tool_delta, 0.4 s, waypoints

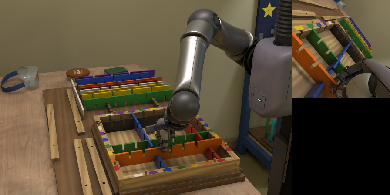R 48 553 927, -1 100 6, -28 -6 96, 1, tips 13 33 104, 20 47 105, 5 47 105, -8 31 51. Base. Camera 636, 0 40 92, 100 0 0

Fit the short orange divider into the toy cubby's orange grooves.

R499503504500499500499t503518492i498491496m500492496r500501500 B500500500
